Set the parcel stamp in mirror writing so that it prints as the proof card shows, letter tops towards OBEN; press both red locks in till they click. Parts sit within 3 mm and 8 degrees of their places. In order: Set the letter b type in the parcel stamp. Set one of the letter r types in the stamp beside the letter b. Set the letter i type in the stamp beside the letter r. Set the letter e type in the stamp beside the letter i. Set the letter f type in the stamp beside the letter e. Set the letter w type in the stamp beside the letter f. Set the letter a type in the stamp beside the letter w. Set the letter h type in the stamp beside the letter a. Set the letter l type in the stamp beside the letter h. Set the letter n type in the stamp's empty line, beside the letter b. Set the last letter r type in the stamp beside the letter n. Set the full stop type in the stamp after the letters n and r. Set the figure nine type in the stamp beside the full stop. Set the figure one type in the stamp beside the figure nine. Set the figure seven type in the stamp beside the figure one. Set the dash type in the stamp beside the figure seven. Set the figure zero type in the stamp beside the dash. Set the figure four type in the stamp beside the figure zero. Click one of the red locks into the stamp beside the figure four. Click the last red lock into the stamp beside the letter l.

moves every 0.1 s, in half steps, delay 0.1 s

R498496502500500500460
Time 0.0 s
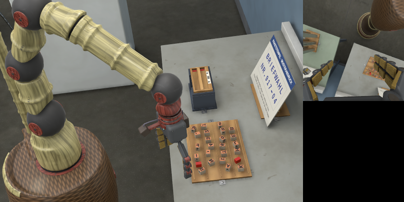C539 R484749486500600499459501591132e400635529

R500496510500506500460
R506496522500514500460
R514500540500526500500
R523502556500536500500
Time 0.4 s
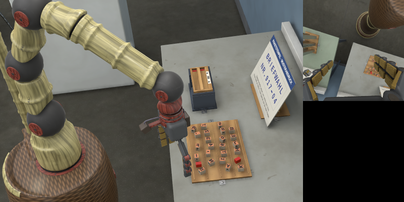C539 R486749490500600499468501595131e400635529

R531506576500540500500
R538510592500540498460
R546518605500540498460
R550524614502542500460
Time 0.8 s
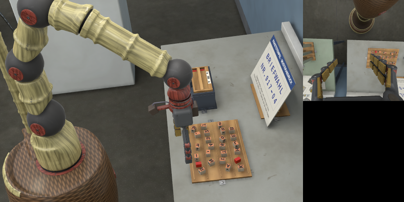C539 R494751507500600498497502600101e404636533

R551530619502542500460
R551534619502542498460
R551538619502542498460
R551540617502542498460
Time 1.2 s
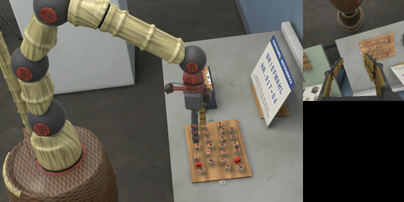C539 R506759531499600499527502596064e414639538

R550544614502542498462
R550548614502542498500
R550554612502542498500
R549558610502542498500
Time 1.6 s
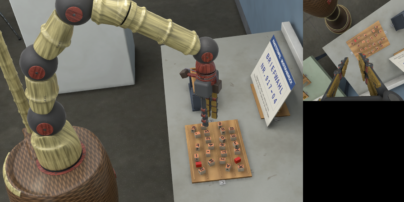C539 R516769555499600499554502584028e428645546

R547562608502542498500
R547566608501542496500
R546572603501542496500
R543576601502542498500
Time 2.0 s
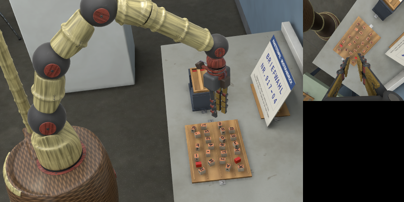C539 R526782577499600499576501565026e441655556

R542584592502542498500
R541592588502542498500
R534596574503542496500
R526594561501542496500
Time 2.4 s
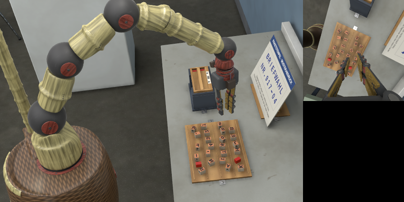C539 R535801595499600499592501539026e454670567

R518586542501542496500
R513576527502542498500
R507560514502538498500
R503546505502530498500
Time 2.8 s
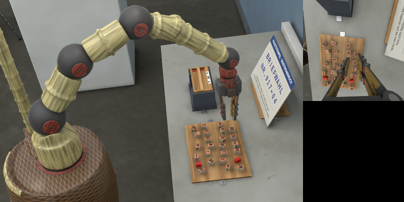C539 R538817602499600499599501512026e461682573

R500530500501520496500
R500518498
R500506498
hold
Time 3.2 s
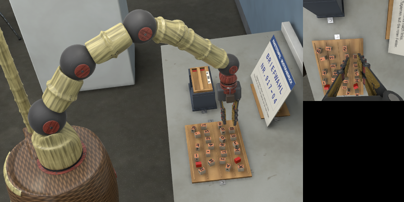C539 R538822603500600500600500503026e463685574

R498498498
hold
hold
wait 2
R499494496
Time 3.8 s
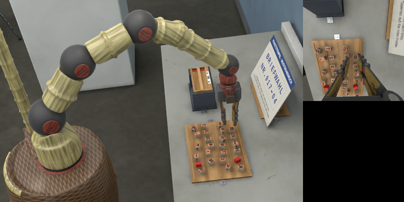C539 R538822603500600500600500503026e463685574

R497494495
hold
R496496497
hold
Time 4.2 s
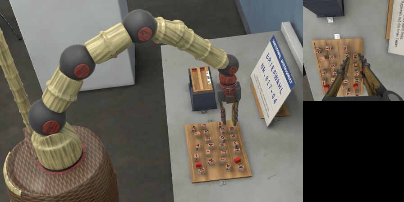C539 R538822602501600500600499503026e463684573

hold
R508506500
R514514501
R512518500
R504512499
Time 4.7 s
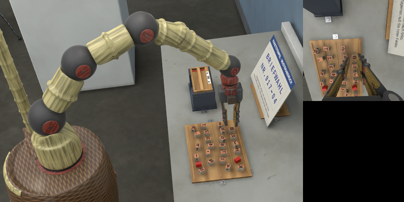C539 R540824603500600500600500503026e465687574

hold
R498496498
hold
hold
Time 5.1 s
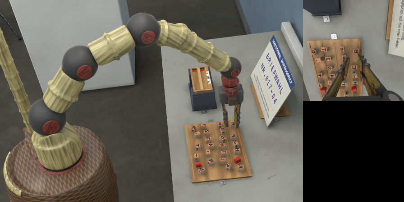C539 R540825603500600500600500503026e465688574

R504494511500506500500
R509490524502510500500
R512490531502512500500
R510494529500510500500
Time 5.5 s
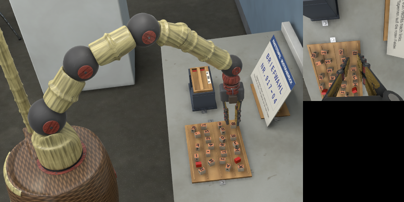C539 R542824607500600500600500497026e465689576

R506500520
R502504511500502498500
hold
hold
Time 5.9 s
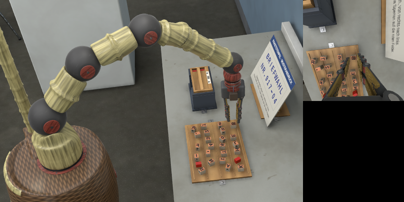C539 R543825610501600500600499495026e466691577

hold
R499510496
R498522498500502500500
R498528498
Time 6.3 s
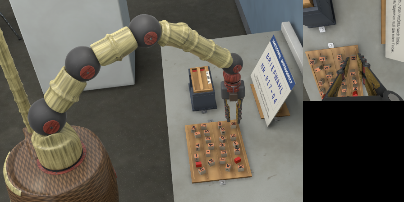C539 R543828610501600500600499494026e466693578

R500518498
R498512498
R496506497
hold
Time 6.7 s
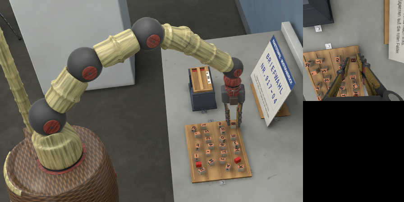C539 R543831610501600500600499494026e467695578

hold
hold
R498496498500500500490
hold
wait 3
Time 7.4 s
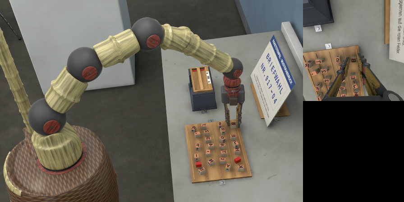C539 R543831610501600500600499494022e467695578

hold
hold
R500496498502500500492
R500490498
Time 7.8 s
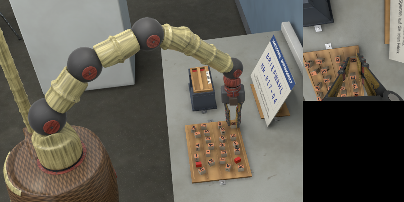C539 R543831610501600500600499494021e467695578

R498476498
R496458499
R495442505
R488428518
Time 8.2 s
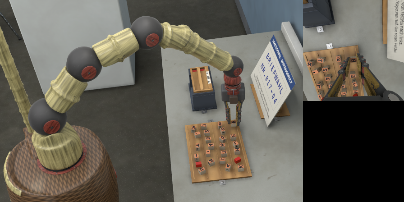C539 R543826610501600501600499494021e465690577

R478420536498498500500
R466418554498496500500
R456418573
R450424584500496502500
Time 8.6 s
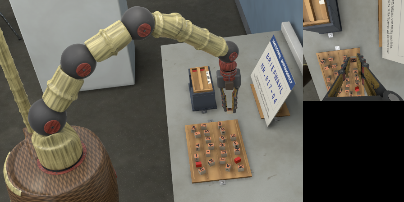C539 R538811618502600500600498495021e458680581

R445434591502494502500
R445446591502494502500
R447460587502494500500
R454474576
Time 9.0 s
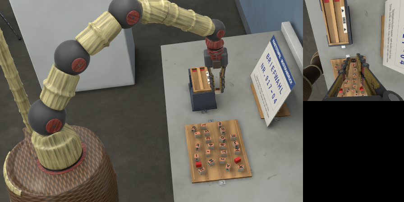C539 R527799637501600500600499499021e449675588

R462490566500496500500
R472504547500496502500
R479516530502496502500
R489518514502496500500
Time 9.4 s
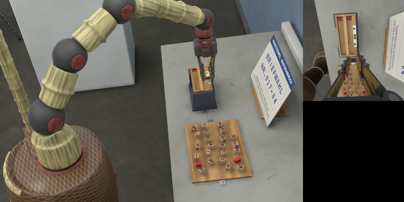C539 R520798650501600499600499502021e447677594

R495512503
R496504499
hold
R498498498
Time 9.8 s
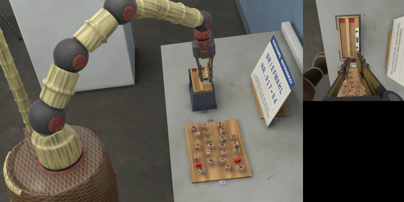C539 R519801651501600500600499504021e447678595

hold
hold
hold
R498502498
